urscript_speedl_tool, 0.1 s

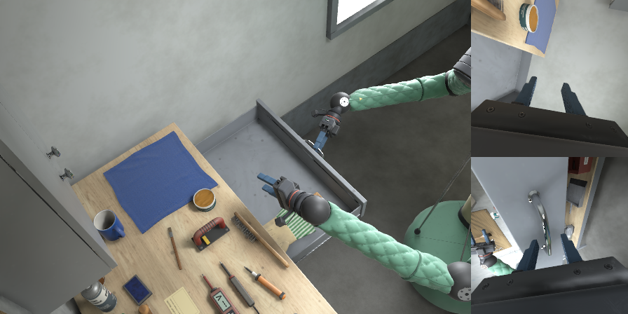R 137 1578 1066, -52 35 -78, 19 94 29, 44. L -68 1307 763, -72 24 65, -18 -97 16, 50. Camera 2376, -10 83 55, 99 12 0

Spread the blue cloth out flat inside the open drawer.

speedl(in_tool([0.004, -0.020, -0.093, 0.00, 0.00, 0.00]), a=5) # right
rq_move(152) # right
speedl(in_tool([-0.001, 0.000, 0.002, 0.00, 0.00, 0.00]), a=5) # left
rq_move(140) # left
